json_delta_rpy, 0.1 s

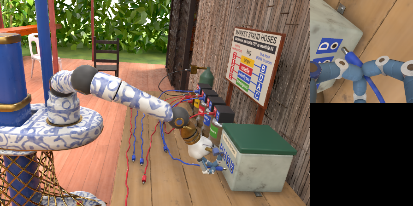R 693 -307 90, 62 0 -78, -78 0 -62, 3, tips 0 -7 129, 10 4 134, -10 4 134. Base. Camera 404 -1018 606, 7 93 -36, 100 -4 7

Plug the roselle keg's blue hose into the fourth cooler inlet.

{"arm": {"position": {"x": 1.3, "y": 0.8, "z": -0.3}, "grip": 0.00}}
